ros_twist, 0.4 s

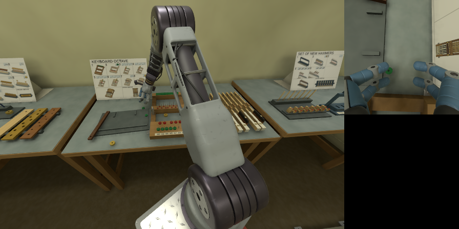R 981 -78 53, 25 38 -89, 90 -42 7, 47, tips 18 -32 132, 18 31 132, -18 31 132, -18 -33 134. Base. Head -35 43. Camera 289 142 542, 60 -42 -68, -58 -82 0

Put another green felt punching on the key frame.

twist: {linear: {x: -0.054, y: 0.026, z: -0.009}, angular: {x: 0.02, y: 0.07, z: 1.61}}
gripper: {position: 0.033}
thumb: {thumb_x: 0.000, thumb_y: 0.008, thumb_z: 0.002}
index: {index_x: 0.000, index_y: -0.015, index_z: 0.001}
middle: {middle_x: 0.000, middle_y: -0.015, middle_z: 0.001}
ring: {ring_x: 0.000, ring_y: 0.019, ring_z: 0.001}
cmd_vel: {linear: {x: 0.000, y: 0.000}, angular: {z: 0.000}}
head: {pan: 0.00, tilt: 0.00}
